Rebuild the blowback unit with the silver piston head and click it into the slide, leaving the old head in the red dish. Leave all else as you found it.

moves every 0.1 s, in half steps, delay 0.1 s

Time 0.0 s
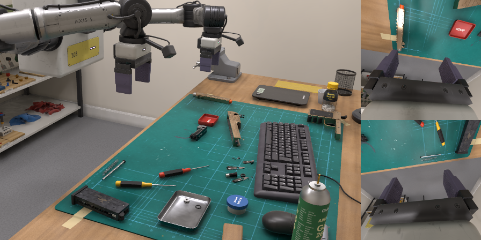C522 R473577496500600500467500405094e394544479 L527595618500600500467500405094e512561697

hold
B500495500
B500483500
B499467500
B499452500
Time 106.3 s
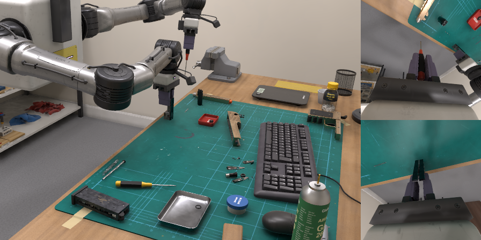C522 R490620585500600500457500410013e458582510 L507585647495599484502484401014e466561720

R499502501
R499504501
hold
R499506501
hold
R499504501
hold
hold
hold
R500500500
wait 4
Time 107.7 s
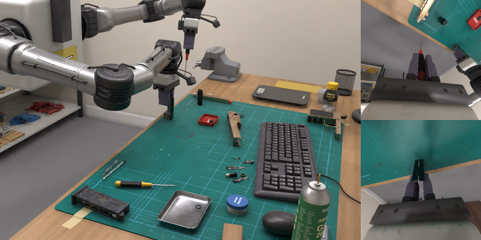C522 R490620585500600500457500410013e458582510 L507585647495599484502484401014e466561720

R499500501500500500511
hold
hold
hold
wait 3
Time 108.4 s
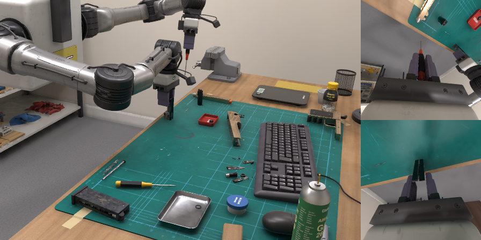C522 R490620585500600500457500410024e458582510 L507585647495599484502484401014e466561720

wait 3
R501492499
R500476500
R511462499500502500485
R530454497
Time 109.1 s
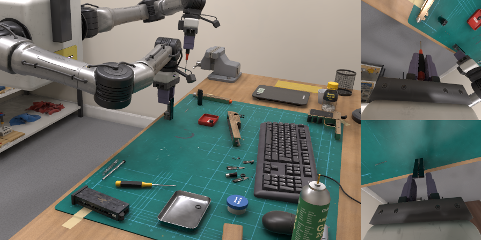C522 R490617585500600500457500410024e458581510 L507585647495599484502484401014e466561720

R555464492500506500500
R579486489500508500500
R593508489499510499500
R598514488500510497500
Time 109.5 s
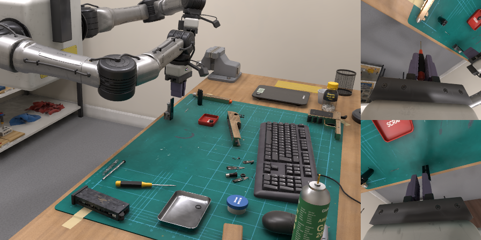C522 R502612583499600500453500412008e459576514 L507585647495599484502484401014e466561720

R596516488500508497500
R593514489501508499500
R577512491501508499500
R555508492
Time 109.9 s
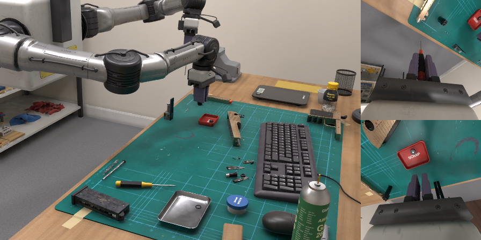C522 R521615581499600500448500415008e461575524 L507585647495599484502484401014e466561720

R531506495499502499500
hold
hold
hold
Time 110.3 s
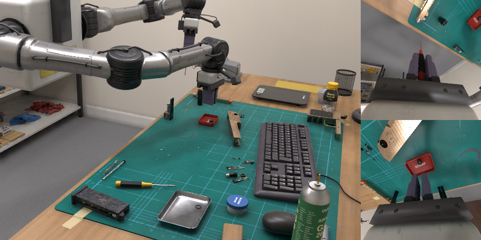C522 R527616580500600500447500415008e462574530 L507585647495599484502484401014e466561720

hold
hold
R501500501
hold
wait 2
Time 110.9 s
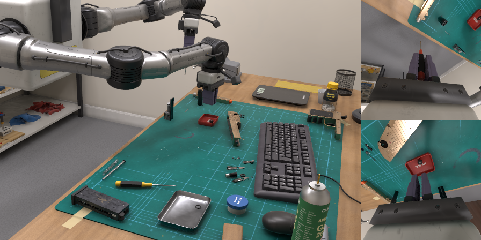C522 R527616580500600500447500415008e462574531 L507585647495599484502484401014e466561720

R501520499
R501542499e497518500
R499554499e496520496
R499550499e497522500
